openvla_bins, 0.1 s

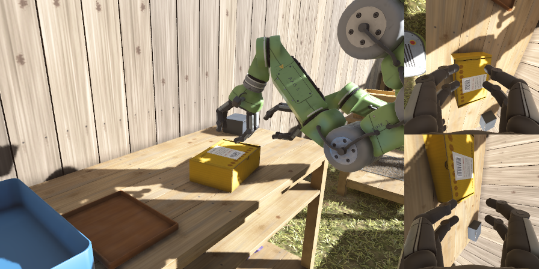R 244 -30 1050, -76 30 58, -41 -91 -5, 53, tips 18 -34 147, 18 35 147, -18 34 146, -18 -35 147. L 86 -8 909, -34 80 50, -78 -53 32, 46, tips 18 31 147, 18 -31 146, -18 -31 147, -18 31 147. Base. Camera 480, 0 -95 -32

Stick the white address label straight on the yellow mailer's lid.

128 128 128 128 128 128 106 128 128 128 128 128 128 128 128 128 128 128 128 129 128 127 128 128 128 93 128 128 128 128 128 128 128 128 128 128 128 128 128 128 128
